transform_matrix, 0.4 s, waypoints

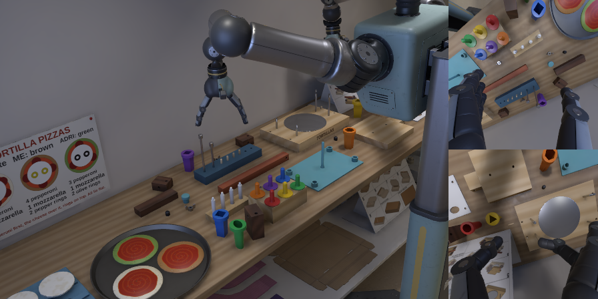R 535 -400 251, -18 10 -98, 30 95 4, 57, tips 0 -45 143, 23 102 129, 0 30 131, -23 101 131. L 475 350 311, 0 0 -100, 64 77 0, 126, tips 0 76 145, 23 -74 147, 0 -74 147, -23 -74 147. Base. Camera -553 1312 949, 64 -60 -47, -71 -70 -8
right matrix: -0.937 0.298 -0.183 0.535 0.283 0.954 0.102 -0.400 0.205 0.043 -0.978 0.251; gripper: 0.057; thumb: 0.000 -0.045 0.143; index: 0.023 0.102 0.129; middle: 0.000 0.030 0.131; ring: -0.023 0.101 0.131
left matrix: -0.768 0.640 0.004 0.475 0.640 0.768 -0.005 0.350 -0.006 -0.001 -1.000 0.311; gripper: 0.126; thumb: 0.000 0.076 0.145; index: 0.023 -0.074 0.147; middle: 0.000 -0.074 0.147; ring: -0.023 -0.074 0.147
base: 0.000 0.000 0.000

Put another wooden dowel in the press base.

right matrix: -0.958 -0.203 -0.202 0.534 -0.208 0.978 0.002 -0.411 0.197 0.044 -0.979 0.235; gripper: 0.031; thumb: 0.000 -0.028 0.129; index: 0.023 0.103 0.129; middle: 0.000 0.020 0.131; ring: -0.023 0.103 0.129
left matrix: -0.768 0.640 0.004 0.475 0.640 0.768 -0.006 0.349 -0.007 -0.002 -1.000 0.311
